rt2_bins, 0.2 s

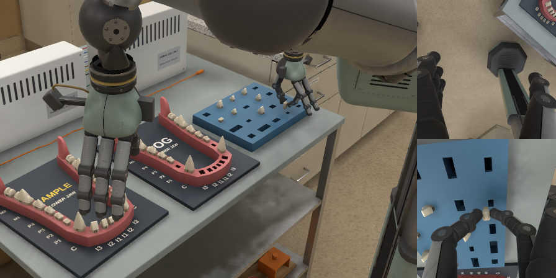R 194 -607 70, -1 0 -100, -86 51 0, 9, tips 0 -15 145, 23 94 136, 0 12 146, -23 95 135. L 425 316 403, 0 0 -100, 0 -100 0, 126, tips 0 76 145, 23 -74 147, 0 -74 147, -23 -74 147. Base. Camera 203 929 882, 13 -83 -54, -98 -18 5

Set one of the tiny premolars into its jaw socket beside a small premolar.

0 138 144 149 128 128 111 255 128 128 128 128 128 128 128 128 128 128 128 128 128 128 128 128 128 128 0 128 128 128 128 128 128 128 128 128 128 128 128 128 128 128
